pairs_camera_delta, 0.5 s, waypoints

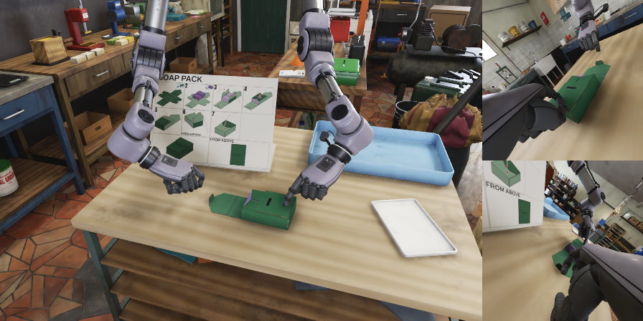R -151 91 953, 20 84 51, 98 -15 -14, 19, tips 15 23 108, 23 70 110, 5 43 74, -11 40 66, -27 37 60. L 173 107 908, -17 87 47, 78 -17 61, 0, tips 33 -79 95, 26 -110 122, 5 -40 64, -11 -38 59, -27 -36 55. Base. Camera 1467, -1 -85 -53

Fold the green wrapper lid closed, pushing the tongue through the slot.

R: position x=-13 y=+1 z=+1 rotation rx=+0.0 ry=+1.6 rz=-0.2 thumb thumb_x=+0 thumb_y=+0 thumb_z=+0 index index_x=+0 index_y=+0 index_z=+0 middle middle_x=+0 middle_y=+0 middle_z=+0 ring ring_x=+0 ring_y=+0 ring_z=+0 little little_x=+0 little_y=+0 little_z=+0 | L: position x=+2 y=+4 z=+7 rotation rx=+1.1 ry=+0.8 rz=-1.3 thumb thumb_x=+1 thumb_y=+0 thumb_z=+0 index index_x=-1 index_y=+10 index_z=+3 middle middle_x=+0 middle_y=+0 middle_z=+0 ring ring_x=+0 ring_y=+0 ring_z=+0 little little_x=+0 little_y=+0 little_z=+0 | base forward=+0 left=+0 turn_left=+0.0
